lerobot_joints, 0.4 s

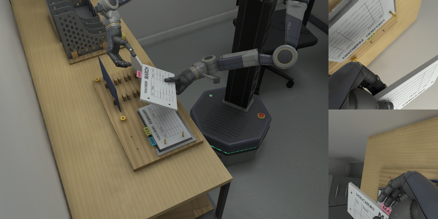R joints 51 70 -66 62 102 -63 61, 649 -230 1082, 9 96 -27, 75 -24 -61, 25, tips 15 27 124, 21 67 125, 4 66 125, -13 67 121, -28 68 109. L joints 7 41 -90 66 -64 -44 -72, 596 -107 970, 70 -41 58, -57 16 81, 4, tips 16 -35 125, 21 -55 126, 4 -53 126, -13 -51 121, -27 -50 109. Torso joints 626. Base. Camera 1349 390 1843, -54 -37 -75, -53 85 -3
{"right_j1.pos": 51.3, "right_j2.pos": 70.0, "right_j3.pos": -65.9, "right_j4.pos": 62.1, "right_j5.pos": 101.8, "right_j6.pos": -63.2, "right_j7.pos": 61.0, "right_grip.pos": 26, "right_thumb_x.pos": 14.8, "right_thumb_y.pos": 27.1, "right_thumb_z.pos": 124.3, "right_index_x.pos": 20.9, "right_index_y.pos": 67.0, "right_index_z.pos": 124.9, "right_middle_x.pos": 3.6, "right_middle_y.pos": 66.2, "right_middle_z.pos": 125.1, "right_ring_x.pos": -12.6, "right_ring_y.pos": 67.0, "right_ring_z.pos": 121.4, "right_little_x.pos": -27.5, "right_little_y.pos": 68.2, "right_little_z.pos": 109.1, "left_j1.pos": 7.3, "left_j2.pos": 41.2, "left_j3.pos": -90.2, "left_j4.pos": 65.9, "left_j5.pos": -64.0, "left_j6.pos": -43.9, "left_j7.pos": -72.0, "left_grip.pos": 4, "left_thumb_x.pos": 16.2, "left_thumb_y.pos": -35.2, "left_thumb_z.pos": 125.1, "left_index_x.pos": 20.8, "left_index_y.pos": -55.3, "left_index_z.pos": 125.9, "left_middle_x.pos": 4.3, "left_middle_y.pos": -52.9, "left_middle_z.pos": 125.5, "left_ring_x.pos": -12.6, "left_ring_y.pos": -51.5, "left_ring_z.pos": 120.7, "left_little_x.pos": -27.1, "left_little_y.pos": -49.9, "left_little_z.pos": 108.7, "t1.pos": 625.6, "forward.pos": 0.0, "left.pos": 0.0, "turn_left.pos": 0.0}

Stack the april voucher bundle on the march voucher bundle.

{"right_j1.pos": 62.4, "right_j2.pos": 71.3, "right_j3.pos": -74.7, "right_j4.pos": 80.5, "right_j5.pos": 88.5, "right_j6.pos": -57.6, "right_j7.pos": 66.6, "right_grip.pos": 25, "right_thumb_x.pos": 14.8, "right_thumb_y.pos": 26.6, "right_thumb_z.pos": 124.5, "right_index_x.pos": 20.9, "right_index_y.pos": 66.6, "right_index_z.pos": 124.8, "right_middle_x.pos": 3.7, "right_middle_y.pos": 65.7, "right_middle_z.pos": 124.8, "right_ring_x.pos": -12.6, "right_ring_y.pos": 67.1, "right_ring_z.pos": 121.4, "right_little_x.pos": -27.6, "right_little_y.pos": 68.4, "right_little_z.pos": 109.2, "left_j1.pos": 0.2, "left_j2.pos": 40.5, "left_j3.pos": -81.1, "left_j4.pos": 67.6, "left_j5.pos": -40.9, "left_j6.pos": -50.8, "left_j7.pos": -88.0, "left_grip.pos": 0, "left_thumb_x.pos": 15.3, "left_thumb_y.pos": -54.3, "left_thumb_z.pos": 118.7, "left_index_x.pos": 20.2, "left_index_y.pos": -44.2, "left_index_z.pos": 121.9, "left_middle_x.pos": 4.8, "left_middle_y.pos": -47.0, "left_middle_z.pos": 122.6, "left_ring_x.pos": -12.2, "left_ring_y.pos": -51.7, "left_ring_z.pos": 121.1, "left_little_x.pos": -27.7, "left_little_y.pos": -50.1, "left_little_z.pos": 108.7, "t1.pos": 624.7, "forward.pos": 0.0, "left.pos": 0.1, "turn_left.pos": 0.0}
